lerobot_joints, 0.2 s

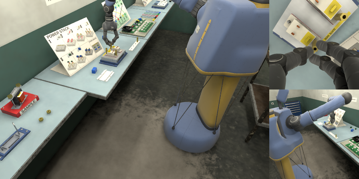R joints 115 36 -113 102 -79 18 143, 774 -211 927, 0 0 -100, 98 18 0, 0, tips 0 -12 176, 15 13 178, -15 0 174. Torso joints 561. Base. Camera 751 1184 1579, -10 -77 -63, -99 11 3
{"j1.pos": 114.9, "j2.pos": 36.5, "j3.pos": -112.6, "j4.pos": 102.2, "j5.pos": -78.9, "j6.pos": 17.6, "j7.pos": 142.9, "grip.pos": 0, "thumb_x.pos": 0.0, "thumb_y.pos": -12.4, "thumb_z.pos": 175.7, "index_x.pos": 15.2, "index_y.pos": 13.0, "index_z.pos": 178.3, "middle_x.pos": -15.2, "middle_y.pos": 0.0, "middle_z.pos": 173.7, "t1.pos": 561.5, "forward.pos": 0.0, "left.pos": 0.0, "turn_left.pos": 0.0}

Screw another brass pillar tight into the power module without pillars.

{"j1.pos": 116.8, "j2.pos": 35.9, "j3.pos": -115.4, "j4.pos": 102.7, "j5.pos": -76.7, "j6.pos": 18.8, "j7.pos": 159.5, "grip.pos": 0, "thumb_x.pos": 0.0, "thumb_y.pos": 4.2, "thumb_z.pos": 167.7, "index_x.pos": 15.2, "index_y.pos": -5.1, "index_z.pos": 170.5, "middle_x.pos": -15.2, "middle_y.pos": -2.9, "middle_z.pos": 172.5, "t1.pos": 561.7, "forward.pos": 0.1, "left.pos": -0.2, "turn_left.pos": 0.0}
